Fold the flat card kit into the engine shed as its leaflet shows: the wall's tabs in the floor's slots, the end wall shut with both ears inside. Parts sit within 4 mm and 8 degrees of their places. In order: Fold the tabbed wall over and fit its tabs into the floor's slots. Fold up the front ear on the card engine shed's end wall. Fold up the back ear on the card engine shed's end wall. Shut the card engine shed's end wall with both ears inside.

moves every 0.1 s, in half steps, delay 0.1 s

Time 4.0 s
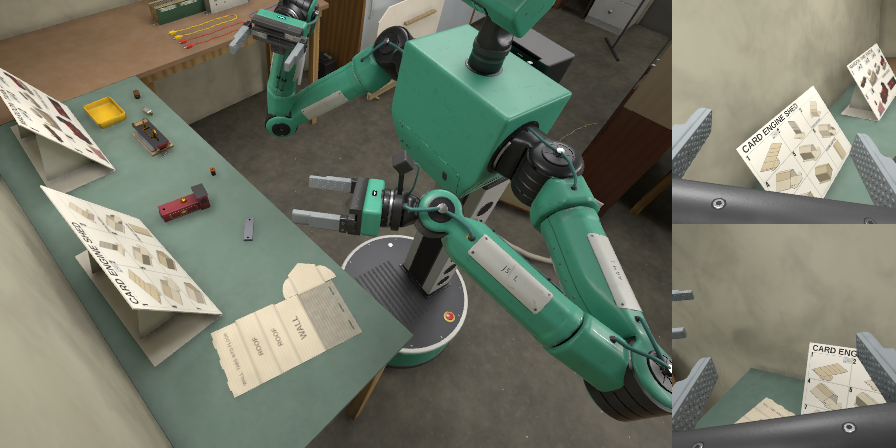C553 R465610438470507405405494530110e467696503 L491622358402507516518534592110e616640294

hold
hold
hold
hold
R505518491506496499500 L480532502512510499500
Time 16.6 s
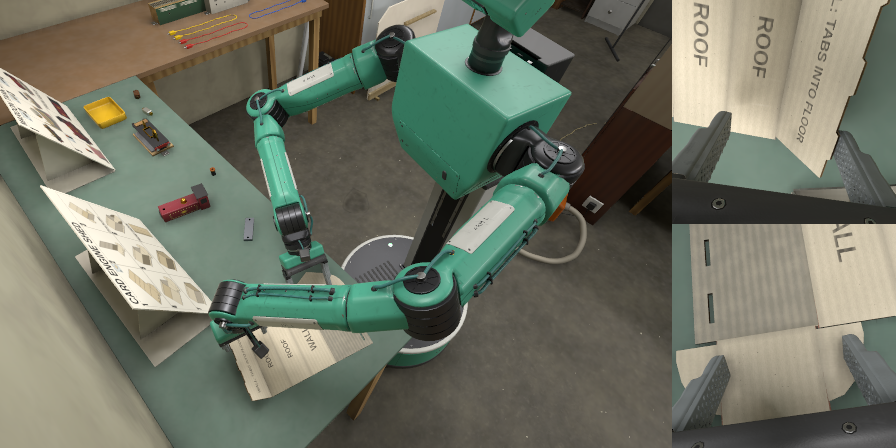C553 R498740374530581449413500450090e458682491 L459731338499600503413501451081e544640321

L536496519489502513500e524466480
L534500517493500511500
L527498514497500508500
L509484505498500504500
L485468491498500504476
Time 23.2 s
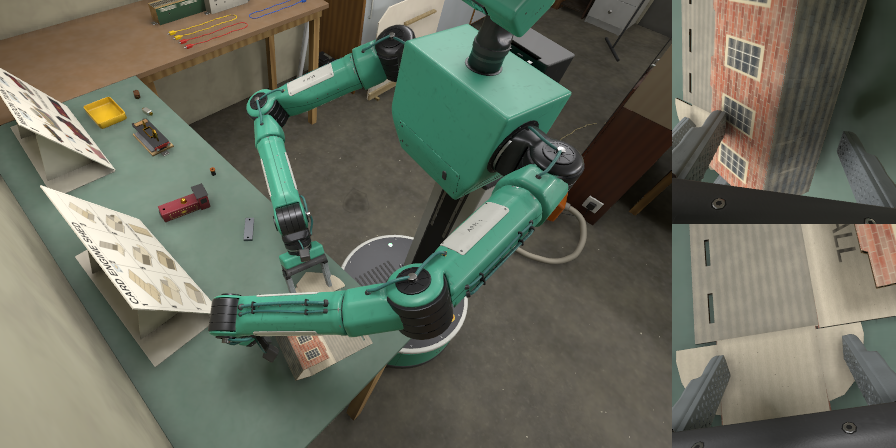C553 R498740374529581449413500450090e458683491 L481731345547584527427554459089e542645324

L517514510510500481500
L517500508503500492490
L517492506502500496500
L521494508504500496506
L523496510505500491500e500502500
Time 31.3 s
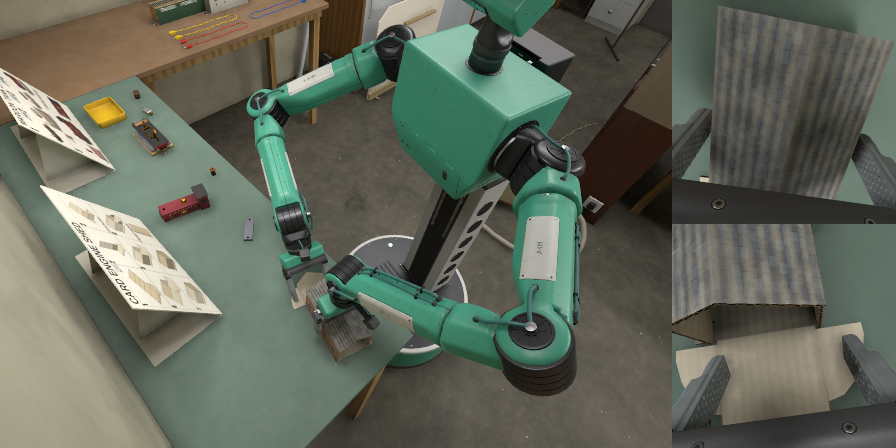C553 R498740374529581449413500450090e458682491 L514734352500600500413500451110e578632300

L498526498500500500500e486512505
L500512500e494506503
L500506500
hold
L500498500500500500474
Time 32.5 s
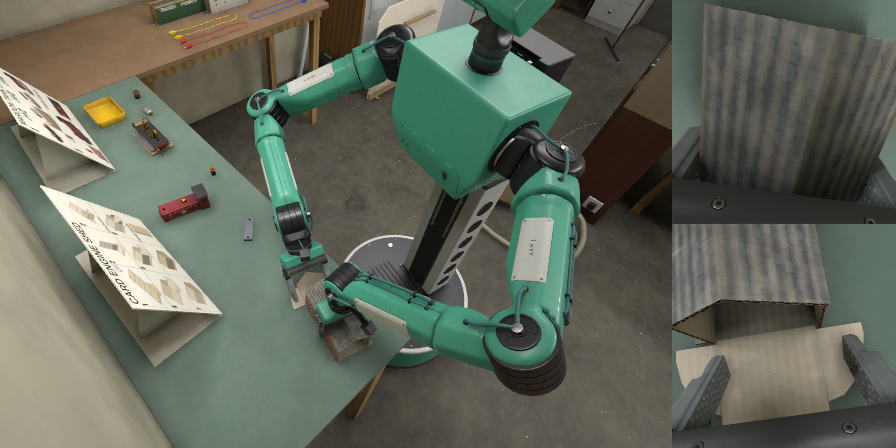C553 R498740374529581449413500450090e458682491 L514739351500600500413500451092e575635301

hold
hold
hold
R510500501511502505488
R520482502517502510480
R539478504515500513500 L504514502
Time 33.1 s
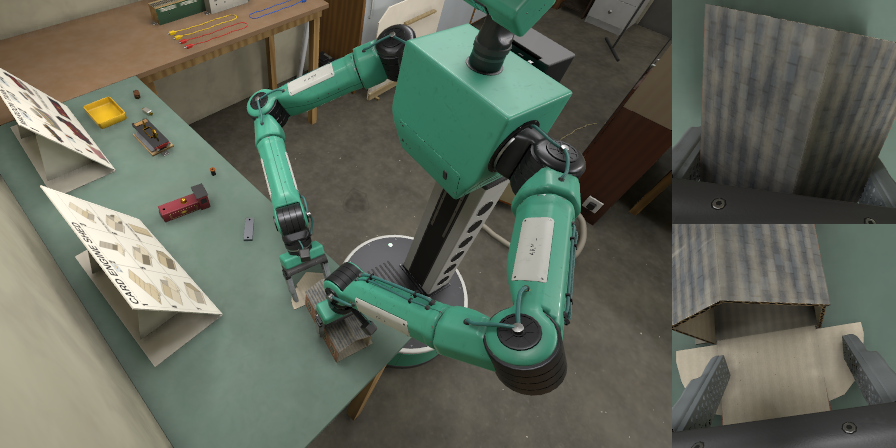C553 R498740374528582451413500450090e458682490 L514739351499600500413499451091e575635301

R551482511509500513492
R558494517509500513500
R556498517509502513500e505496465
R549504511
R541512506
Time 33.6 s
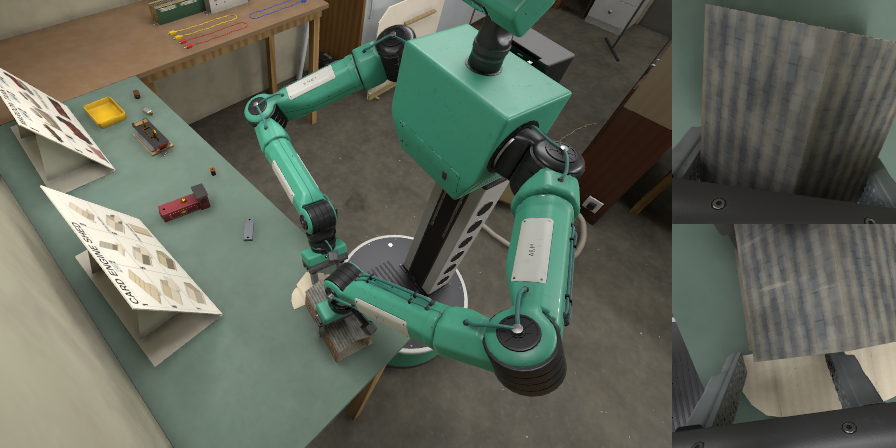C553 R511737377518590460413495451062e458680481 L514739351499600500413499451091e576635301

R522520504
R504522500
R491516495
R485506491
R479504488500500502500
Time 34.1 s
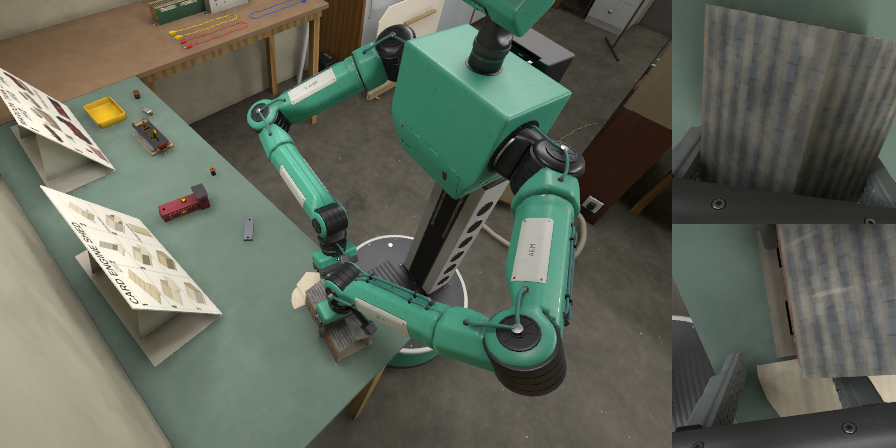C553 R516741377517590461413495451063e460682479 L514739352499600500413499451091e575635301

R479502488
R485494491
R487486493 L504514502
R487474493496500504500
R489470493
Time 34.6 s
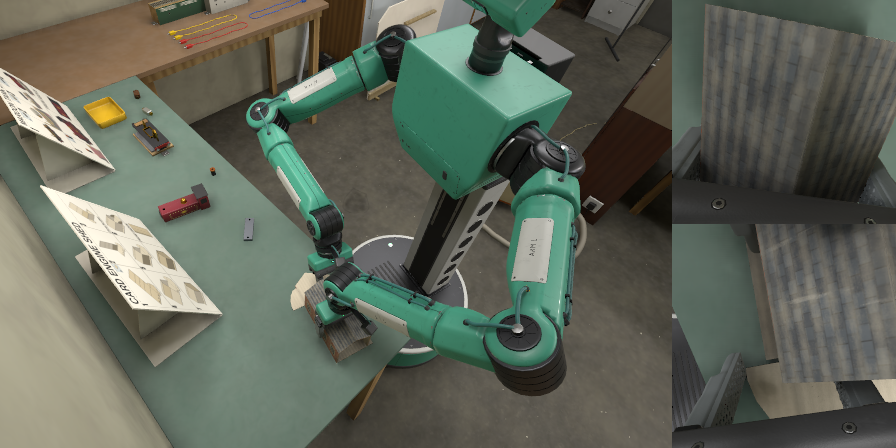C553 R513739376518591462413496450063e459680478 L514739351499600500414499449091e575635301

R502484500
R519504510498502500500
R521518512
R511522507
R494516497
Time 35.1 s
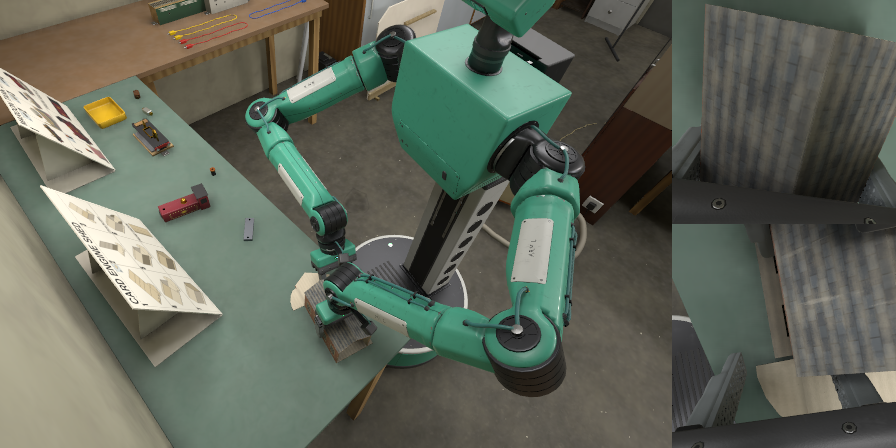C553 R515739377517590460413494451062e460682479 L514739351499600500413499450091e575635301

R485504491498500504500
R485488491497500506500
R489478495497500508500
R485472493495500511500
R483472492493500513500
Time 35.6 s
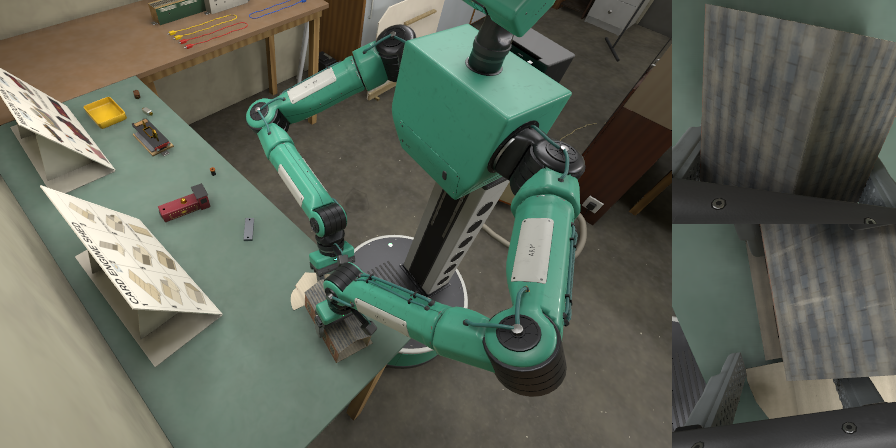C553 R513738375513590459414490451063e459680478 L514739351499600500413499450091e575635301

R479478490e492482497
R475488492e492484501
R472494503502502496500e491486511
R469498515503500492500
R469498515505500489500
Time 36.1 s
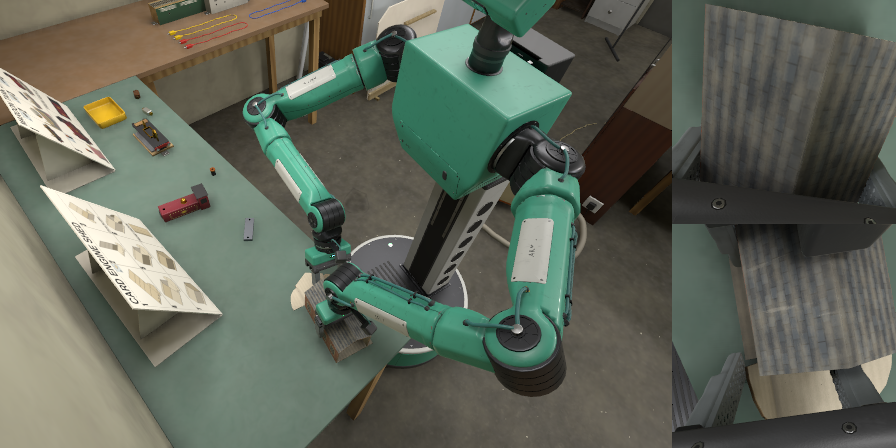C553 R508734374511590458414488451062e457676480 L514739351499600500413499450091e575635301

R471498507507500489500
R476500498507500489500
R479500494505500491500
hold
R496498498500500498500
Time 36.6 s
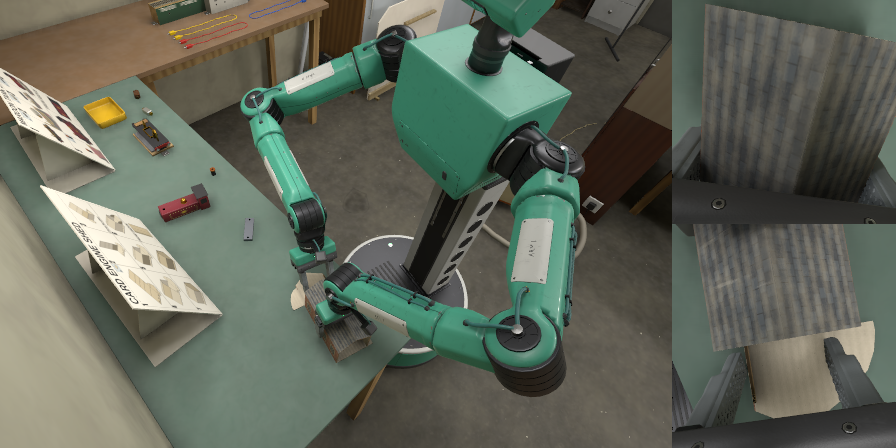C553 R502734375519591462413498451062e456675482 L514739351499600500413499450091e576635301

hold
hold
hold
hold
hold
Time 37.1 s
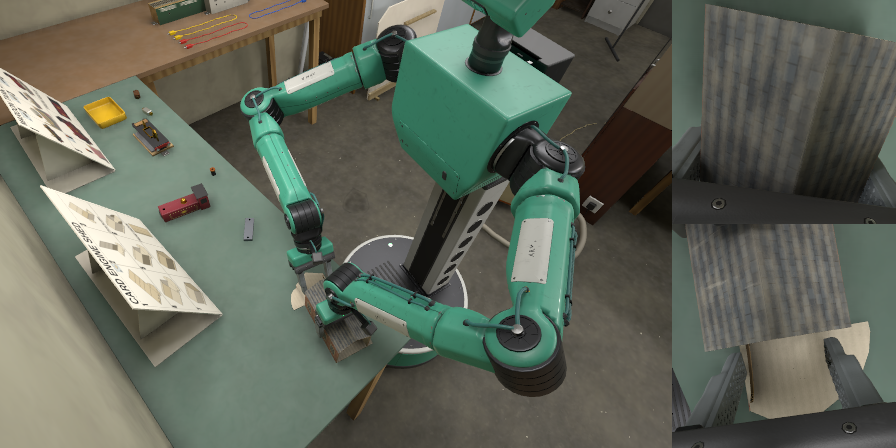C553 R501734375520590462413499451062e456675482 L514739351499600500413499450091e576635301

R500502500
hold
hold
R500500502
hold
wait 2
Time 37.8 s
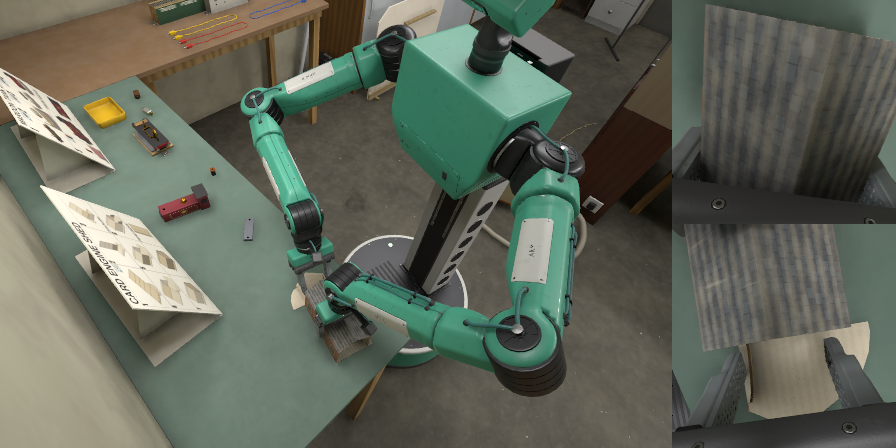C553 R501734375520590462413499451062e456675482 L514739351499600500413499451091e576635301

R487496493502498500500
R474492484502498498500
R465496473501498494500
R465508469503500494500
R468522459503500494500
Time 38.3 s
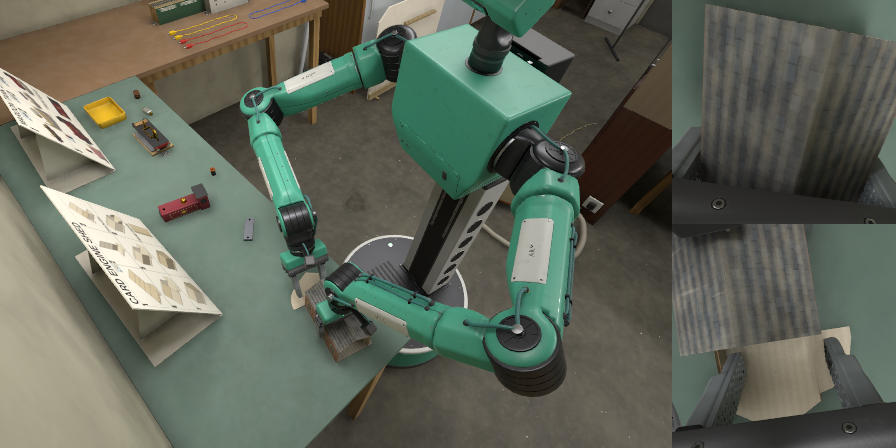C553 R495734371523590464414502450062e456674479 L514739351499600500413499451091e576635301

R476534456504500496500
R489536471
R501528492
R513516505
R517508512
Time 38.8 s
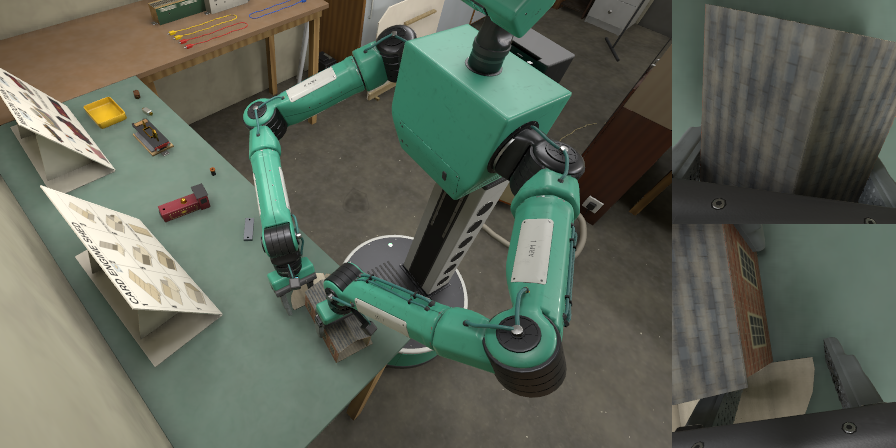C553 R492741363525590465414505450062e459677473 L514739351499600500413499451091e576635301

R524506516
R523504514
R519498510
R517488508
R517476508502498496500
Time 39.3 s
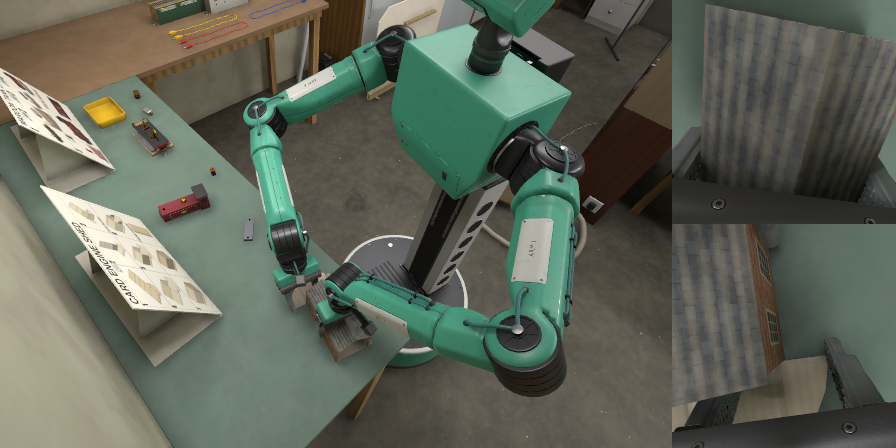C553 R494741365524591465413504451063e459677474 L514739352499600500412499452091e576635301

R515474507501498494500
R502488498502498496500
R487504489500498500500 L500514500
R483516490500500500500
R489524495
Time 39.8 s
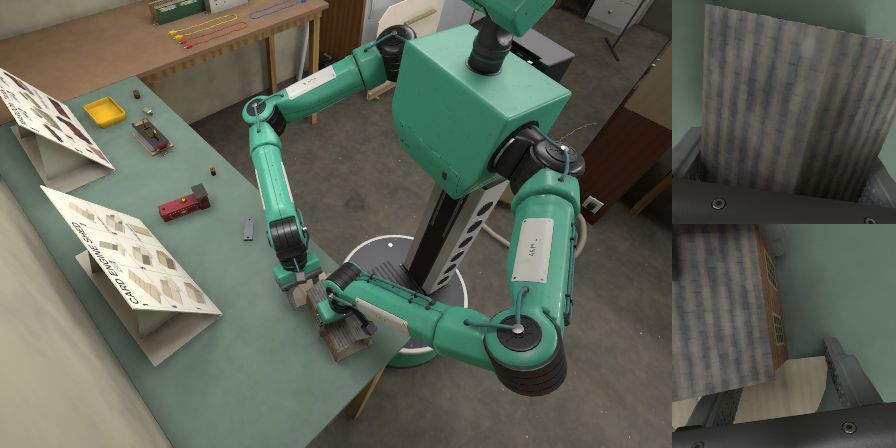C553 R493738364525591466414505450062e459676473 L514739352499600500412499452091e576635301

R507518505500500498500
R517504512502500496500
R517490512503500494500
R513478507505500491500
R517472506507500489500
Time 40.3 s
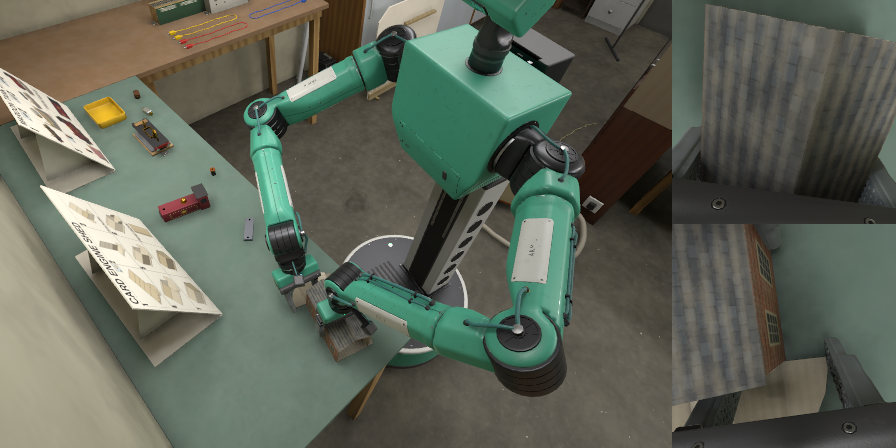C553 R494740365527590467414508450063e459678474 L514739352499600500412499452091e576635301

R519474510507500489500
R523480512505498491500
R522488516502498496500
R512494525498500502500
R505498534495500509500
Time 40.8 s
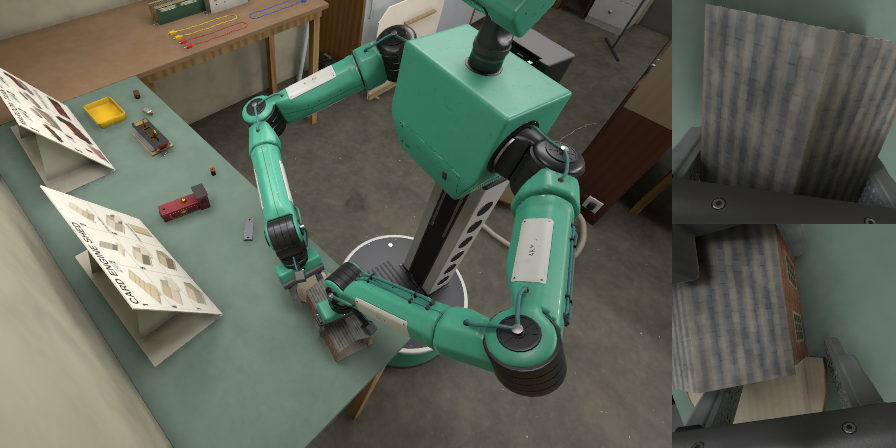C553 R498734368532590470414514450062e458676476 L514739352499600500412499452091e575635301

R505500534493500511500
R511500527493500511500
R514500519495500511500
R517500512497500508500e497494506
R511498507498500504500
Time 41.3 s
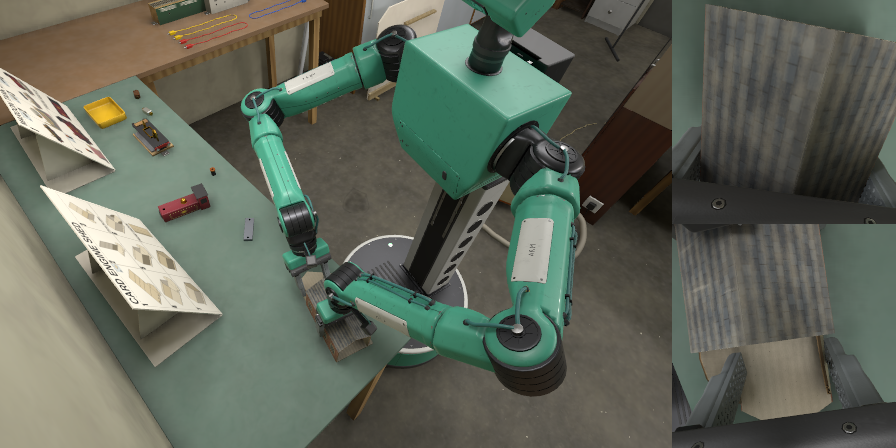C553 R501734375524591465413503450062e456675482 L514739352499600500412499452091e576635301

R504498504
hold
hold
R493500515502502504522 L502516500500498498514
R485502532505504508540 L502520500500498498504
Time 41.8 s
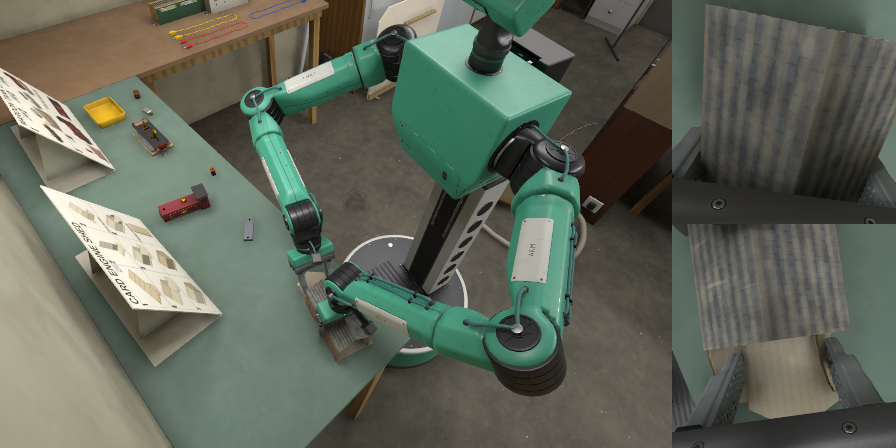C553 R502734375523591464413502450062e456675482 L514739352499600500412499452091e575635301

R480508540511504509535 L502512502500498500494
R482516542515502509500
R485524532517500508500 L504508502500498500496
R490528519515500507500
R498524504504500502500
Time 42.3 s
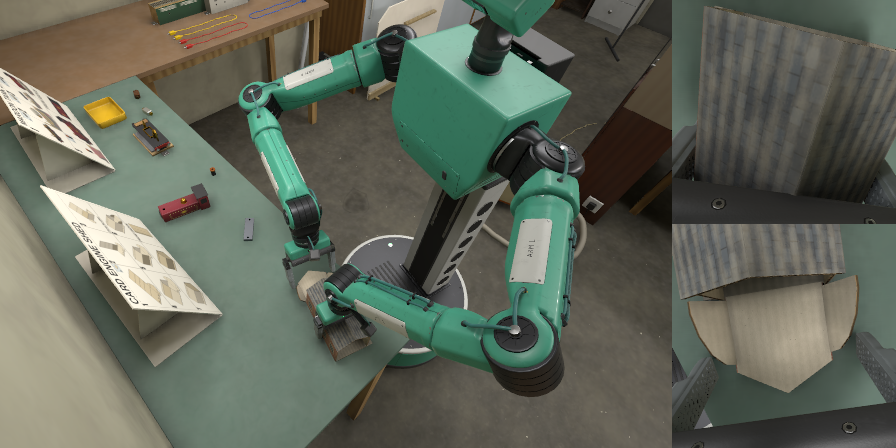C553 R497738384514596474412500452110e455673484 L514740351499600500413499451095e575636301

R504518496490500497500
R503512488479500492500
R505504486477502490500
R505500489485502493500
hold
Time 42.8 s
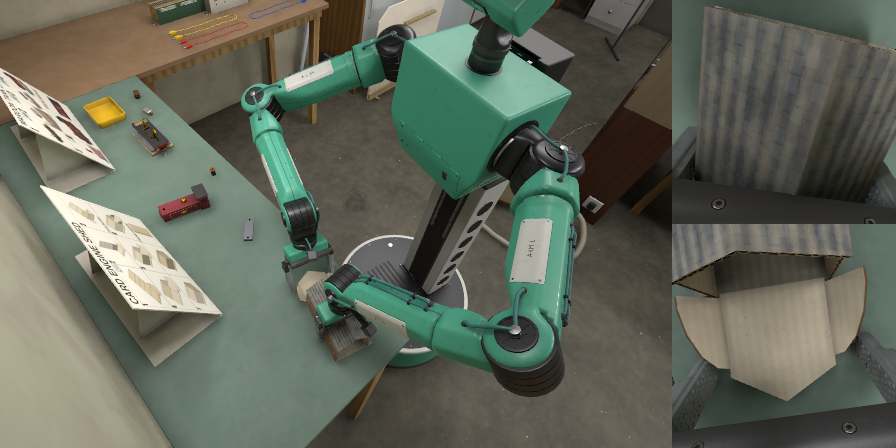C553 R498741383520591464412500452110e456677490 L514740351499600500413500451095e575636301

hold
R502500498498500500494
hold
R502500500498502500494
R502500502500502500494
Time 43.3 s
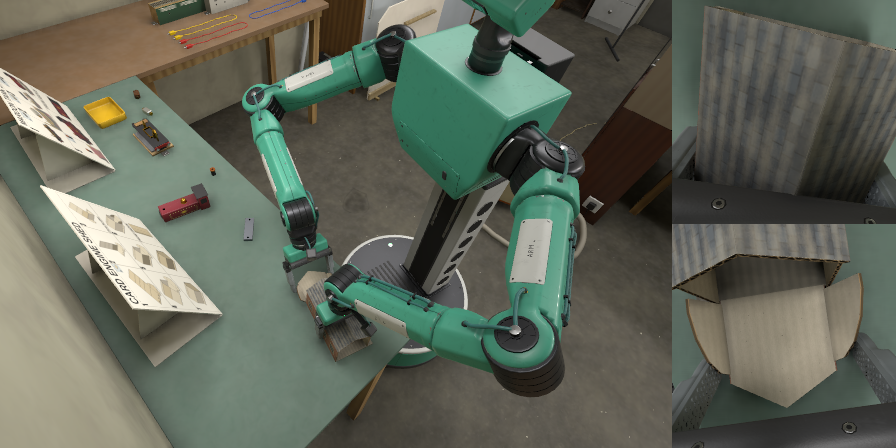C553 R498741382520591463413500452100e456677490 L514740351499600500413499451095e575636301

R502500502500500500494
R502500500500500500494
R502500500500500500494
R500500500500500500494
R500500500500500500494
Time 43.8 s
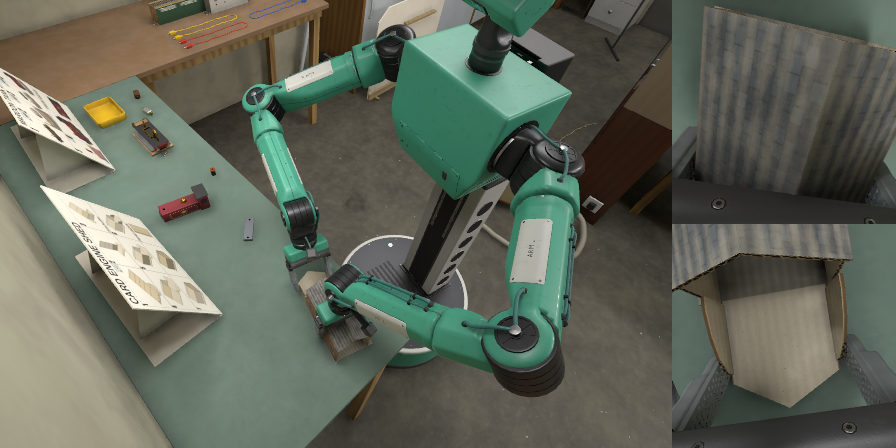C553 R498741382520591463412500452089e456677490 L514740351499600500413499451095e575636301

hold
R500500500500500500494
hold
hold
R500488498
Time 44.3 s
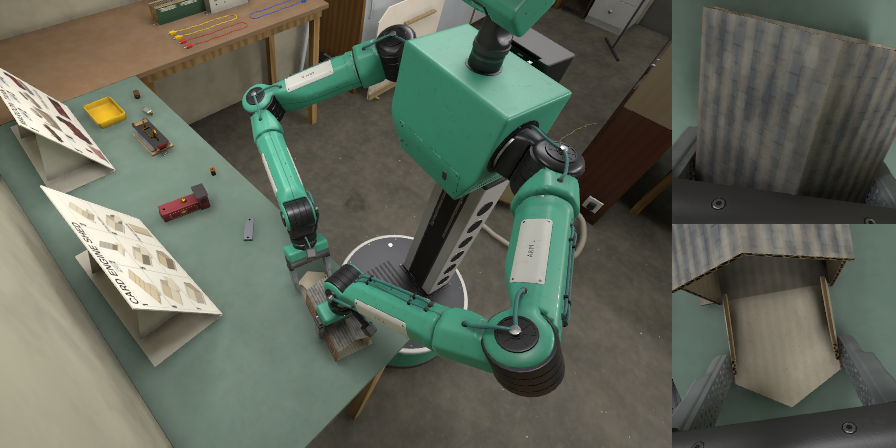C553 R498741382521591463412500452084e456677490 L514740351499600500413499451095e575636301

R502476498500500500494
R503464494
R507460487
R510460483
R512462479
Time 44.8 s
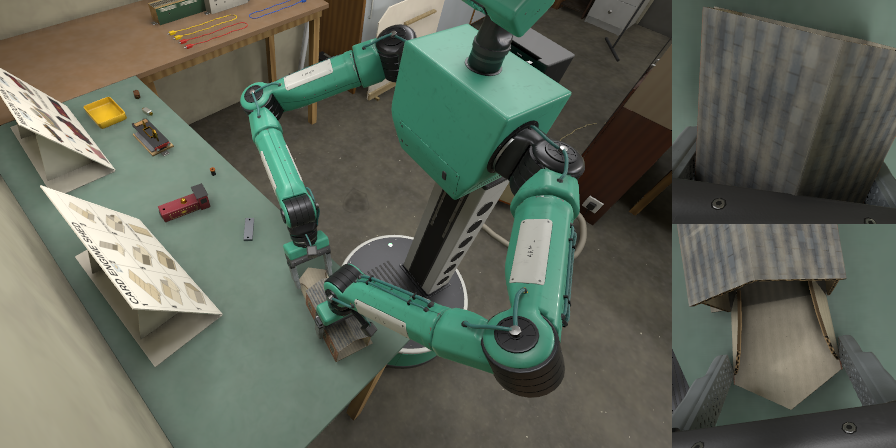C553 R499736381521591464412501452084e455675488 L514740351499600500413499451095e575636301

R514466475
R514472475
R509484485
R503492494
hold
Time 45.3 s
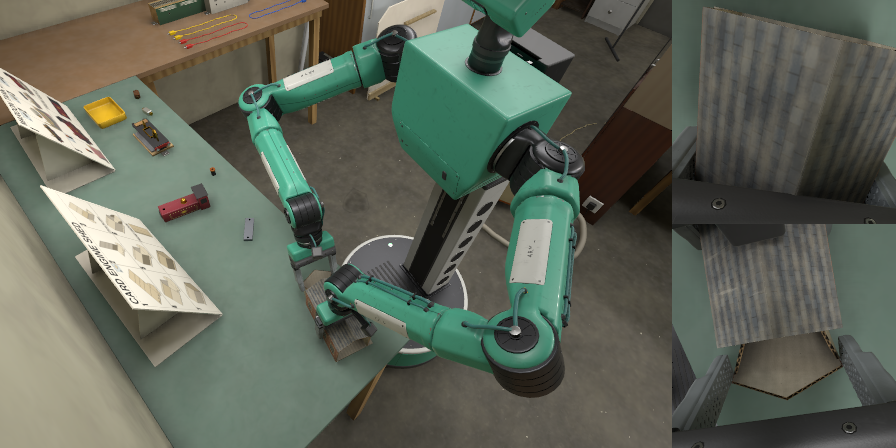C553 R502729375521591464412501452083e455673482 L514740351499600500413499451095e575636301

hold
hold
R500498502498500502514
hold
R500498504
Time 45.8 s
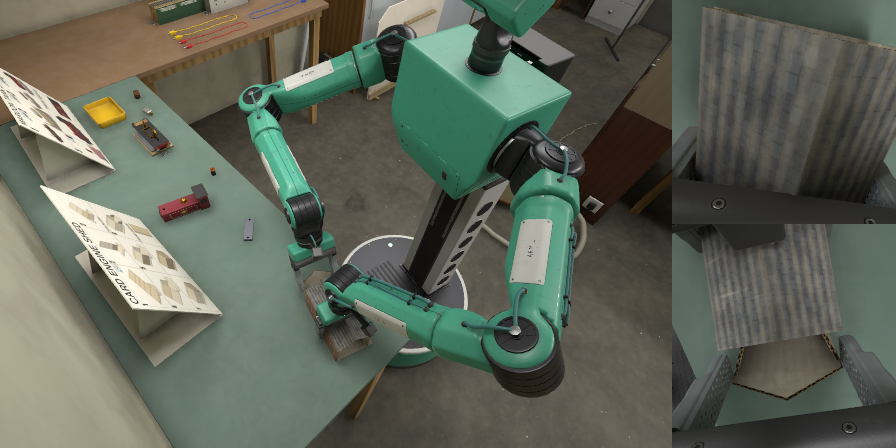C553 R502728375520591463412500452097e455672482 L514740351499600500413499451095e575636301

hold
R499502506502500502500
R488514525513500507500e494486499
R478526544523500512500e492480497
R473536555528500515500e493482495
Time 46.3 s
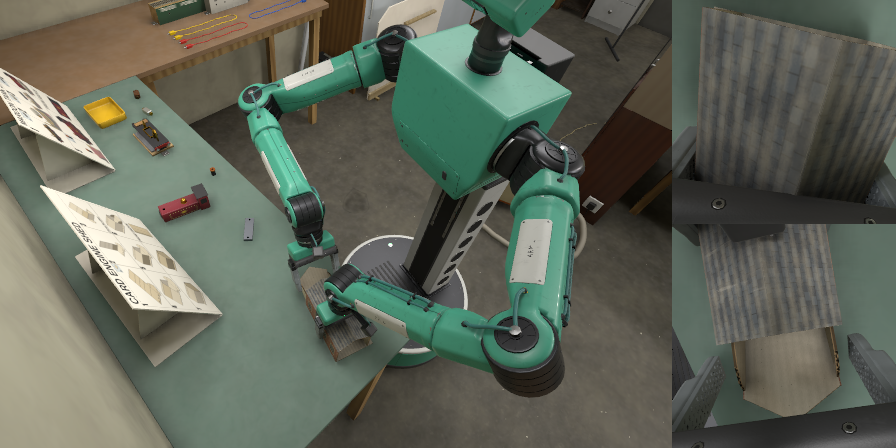C553 R501729377518592466412500452097e455671482 L514740351499600500413499451095e575636301

R475538553528500515500
R479530538521500510500
R488520525515500507500
R495510514
hold
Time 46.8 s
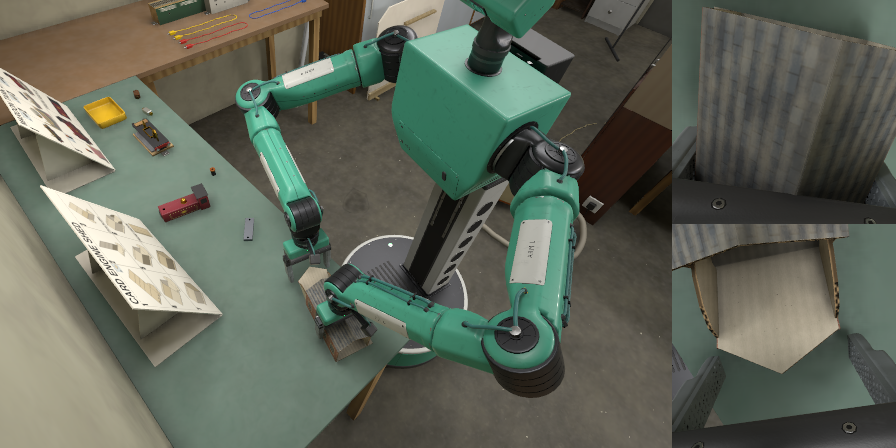C553 R495738388508599485412500452097e454669481 L514740351499600500413499451095e576636301

hold
R502498500500500500468
hold
hold
R500500500
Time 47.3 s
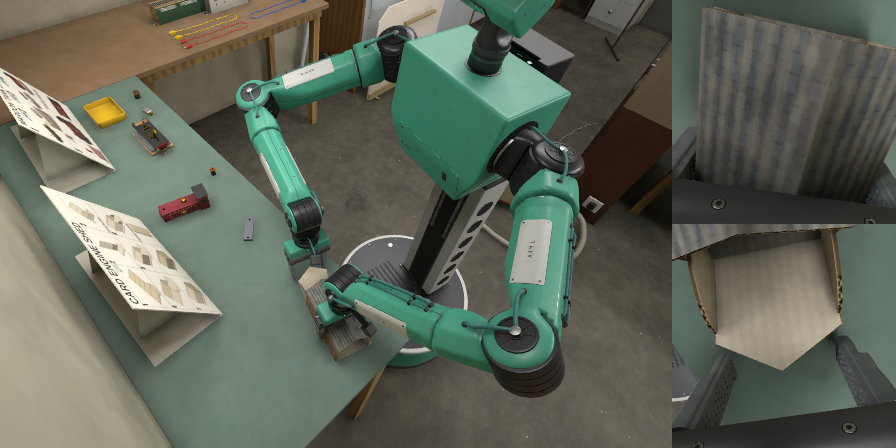C553 R494738389507599486412500452065e454668481 L514740351499600500413499451095e575636301

R502498498498500500490
R505494491496500498500
R511488485491500495500
R512482481485500491500
R514478479479500488500
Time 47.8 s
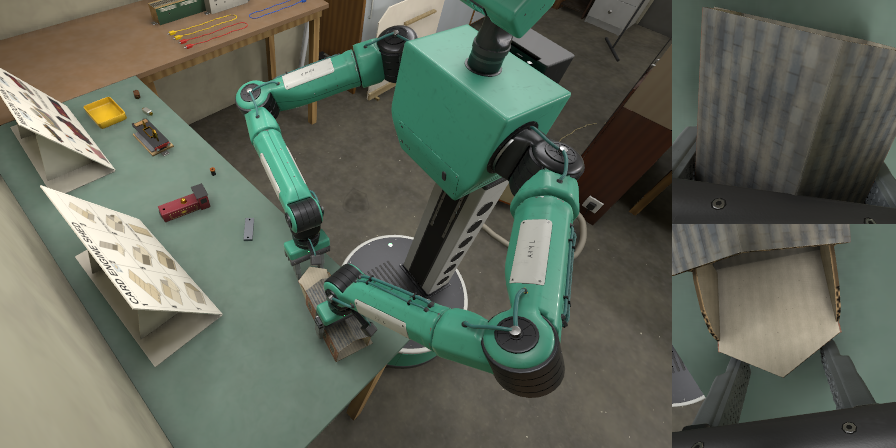C553 R495737387509598483412500452056e454669481 L514740351499600500413499451095e575636301

R516478474473500486500
R517480472470500485500
R517486470473500486500
R519488468475500486500
R519492468479500488500
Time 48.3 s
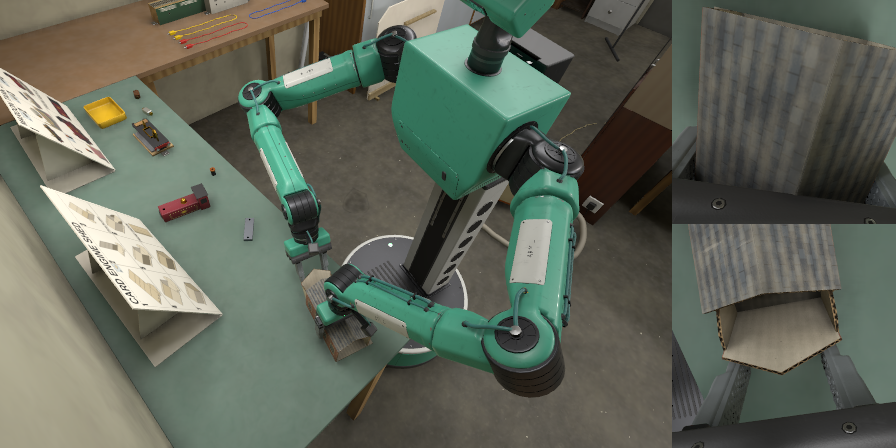C553 R499732380520590462412500452056e454673488 L514740351499600500413499451095e576636301

R517496470485500491500
R516496476
R512496481496500498500
R509496487
R507496489
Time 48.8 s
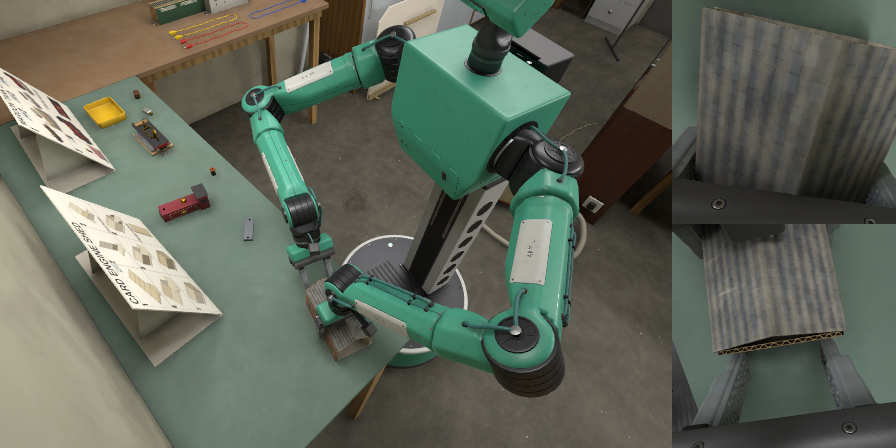C553 R502731374526584453412500452055e456677487 L514740351499600500413499451095e576636301

R507498491
R507498491
hold
hold
R507496491
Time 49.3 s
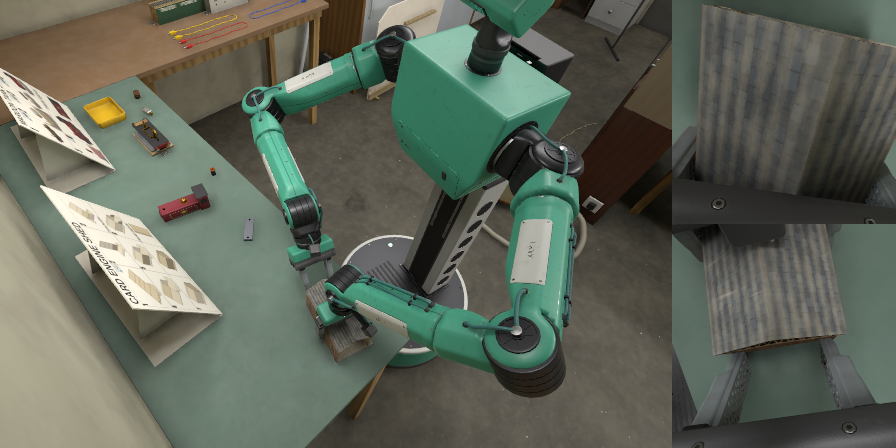C553 R503731374526584453412500452055e456678487 L514740351499600500413499451095e576636301

R507498489
hold
hold
hold
R507496491
R507496489
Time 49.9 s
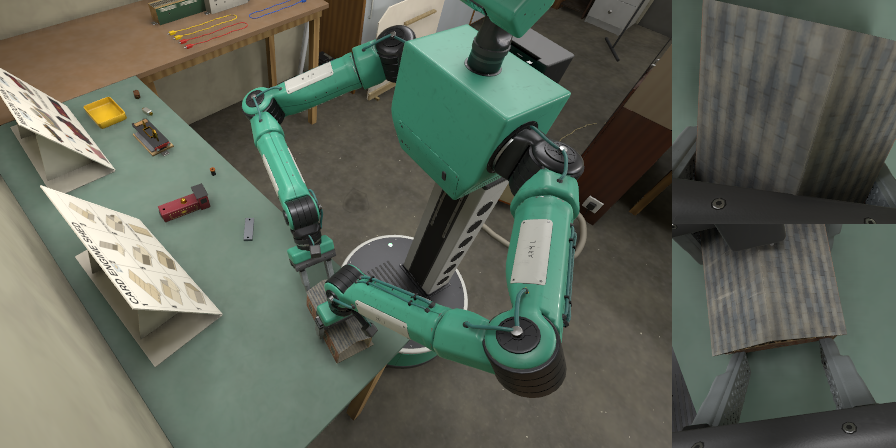C553 R503731373526584453412500452055e456678486 L514740351499600500413499451095e576636301

hold
hold
hold
L500508504500502498496
hold
L500508504
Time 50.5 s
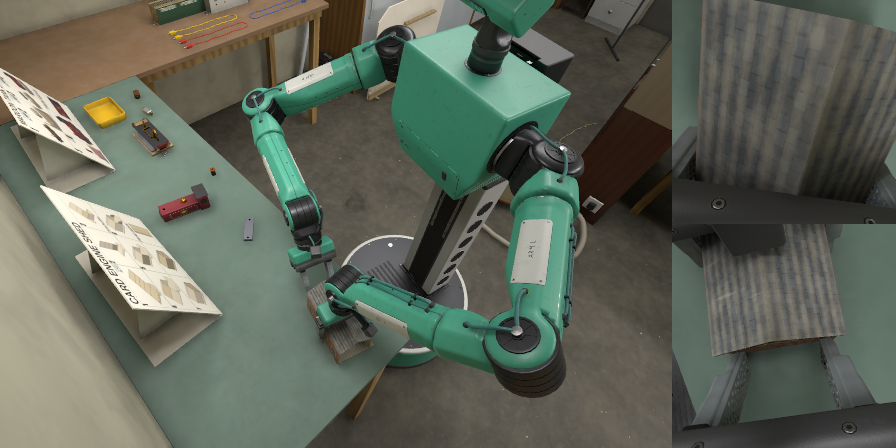C553 R503731372526584453412500452055e456678485 L514740351500600500413500451093e576636301

L500508504500500500500
hold
R505498493 L500506504
R507498493
L500504504
R507498491
L501504506
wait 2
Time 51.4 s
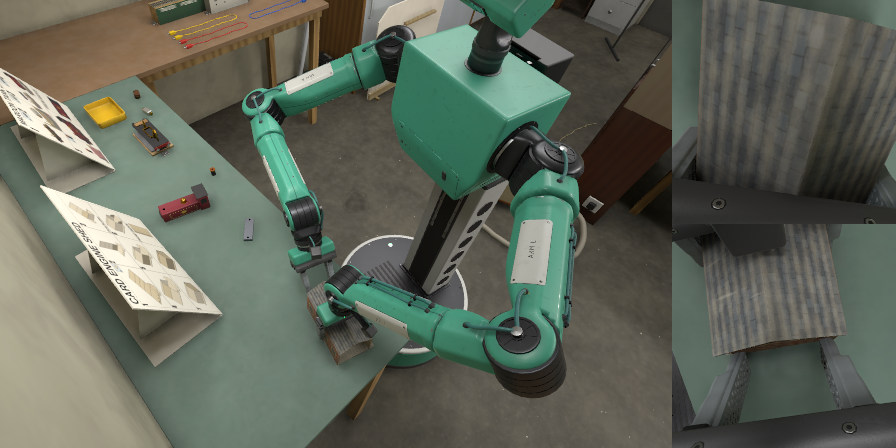C553 R503731372526584453412500452055e457678485 L514740351500600500413500451092e576636301

R502494502496500498494
R499490508494500497470 L499508508
R497482512492500497500
R495474513489500495485 L501508506
R499476506489500495500
R502484498494500497500
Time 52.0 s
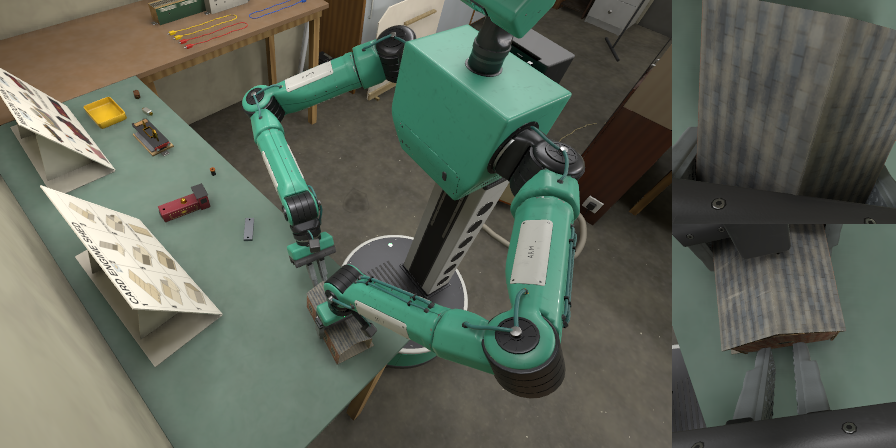C553 R503727374528580448412500452014e456678491 L514740351500600500413500451092e576636301

R505492491
R507496487498500498500
R507498489
R511498487
R511498485
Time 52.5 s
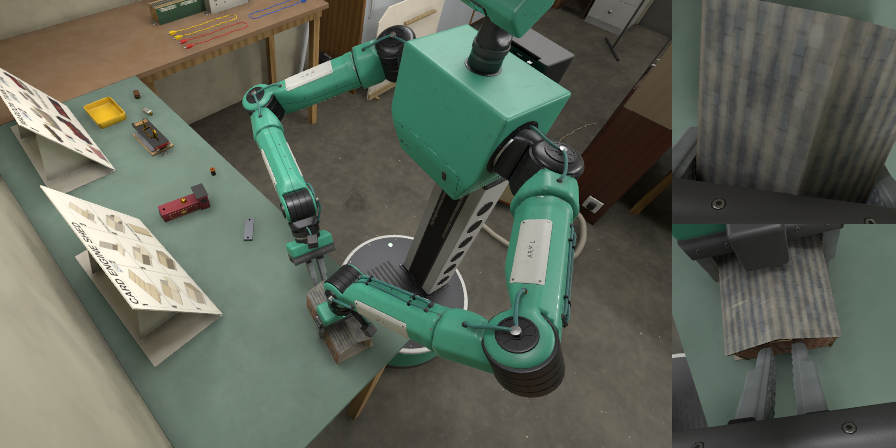C553 R503726373529579446412500452014e456678490 L514740351500600500413500451092e576636301

R513498485
hold
hold
hold
hold
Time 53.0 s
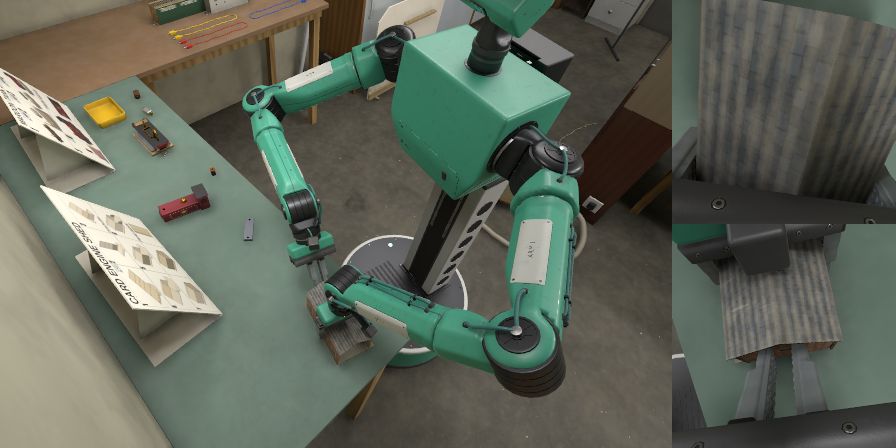C553 R504726371529579446412500452014e456678489 L514740351500600500413500451092e576636301

R507498491
hold
hold
hold
R507498493
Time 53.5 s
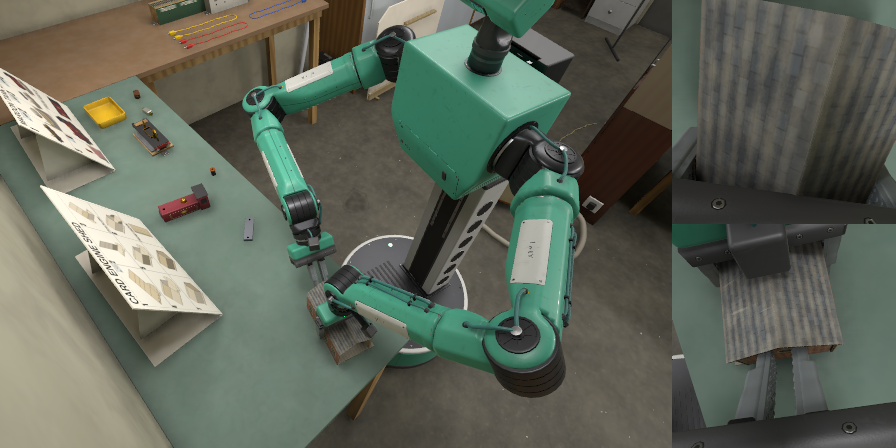C553 R504726371529579446412500452014e456678488 L514740351500600500413500451092e576636301

R509498491
hold
hold
hold
hold
R499500508e497492508 L501504506500500500518
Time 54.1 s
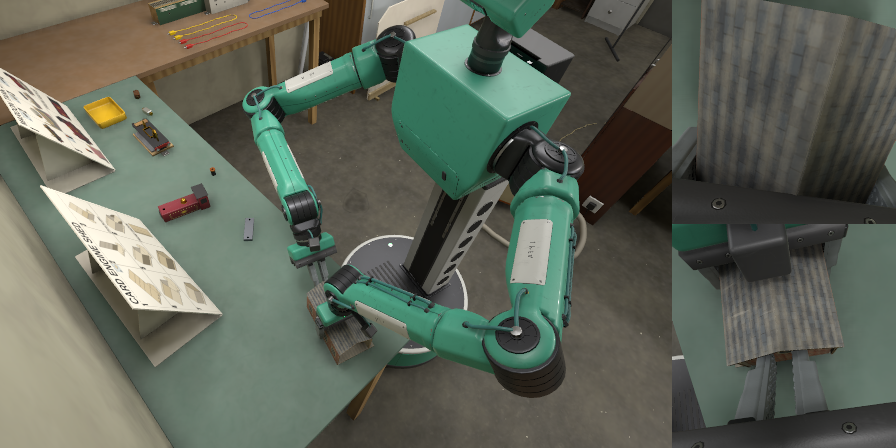C553 R504726371529579446412500452014e456678488 L514740351500600500413500451092e576636301

R490498525500500500526e494490523 L501502506
R480496540504500504500e491484533 L500496504
R476488548509500505540 L500482504
R476476548513500507535 L500446504
R480466542517500508540 L502412502e520450494
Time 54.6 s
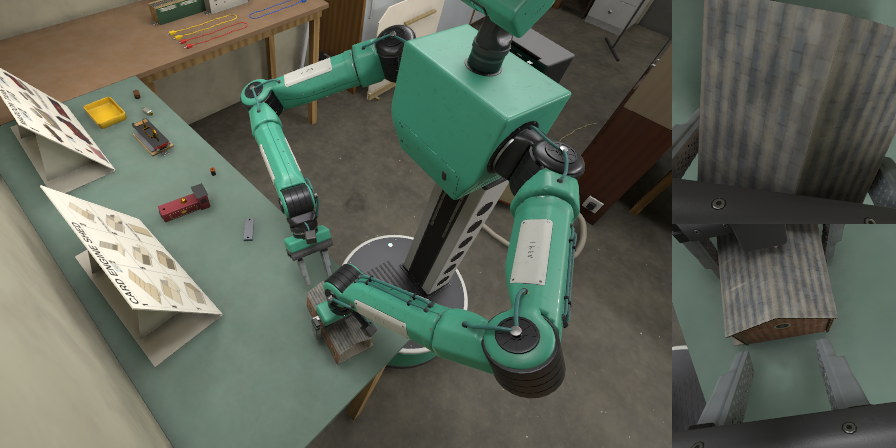C553 R500724379527582449412500452070e454673495 L514738351500600500413500451110e577634301

R487454531517500508535 L504392498497500506500e529438493
R492450521517500508500 L506392495493500511500e537444492
R495464511 L505396493488500521500e547448492
L507410491486500525500e550456493
L506444495490500519500
